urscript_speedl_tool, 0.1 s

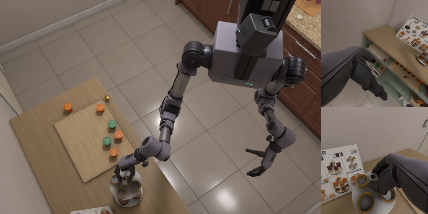R -141 1362 388, -9 80 -59, -99 -1 15, 18, tips 15 29 124, 22 62 125, 5 63 125, -12 43 55, -28 40 51. L 472 1406 492, -70 69 16, -2 -23 97, 96, tips 15 12 123, 26 -105 124, 5 -106 125, -16 -106 122, -40 -102 103. Base. Camera 1614, 2 87 50, 100 -2 0

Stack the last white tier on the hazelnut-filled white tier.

speedl(in_tool([-0.038, -0.002, 0.055, 0.00, 0.00, 0.00]), a=5) # right
rq_move(246) # right
set_thumb([0.000, 0.000, 0.000]) # right
set_index([0.000, 0.000, 0.000]) # right
set_middle([0.000, 0.000, 0.000]) # right
set_ring([0.000, 0.000, 0.000]) # right
set_little([0.000, 0.000, 0.000]) # right
speedl(in_tool([0.000, 0.000, 0.000, 0.00, 0.00, 0.00]), a=5) # left
rq_move(0) # left
set_thumb([0.000, 0.000, 0.000]) # left
set_index([0.000, 0.000, 0.000]) # left
set_middle([0.000, 0.000, 0.000]) # left
set_ring([0.000, 0.000, 0.000]) # left
set_little([0.000, 0.000, 0.000]) # left
set_base([0.000, 0.000, 0.00])
